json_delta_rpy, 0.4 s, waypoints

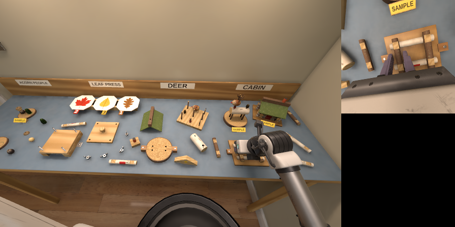R 639 -178 33, 40 10 -91, 26 -97 0, 26. Base. Camera 247 23 600, 66 20 -73, 29 -96 0

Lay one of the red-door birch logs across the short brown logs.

{"arm": {"position": {"x": -5.6, "y": 56.8, "z": 36.1}, "rotation": {"roll": 0.0, "pitch": 0.0, "yaw": 3.2}, "grip": 0.29}, "base": {"forward": -0.1, "left": -0.2, "turn_left": 0.0}}
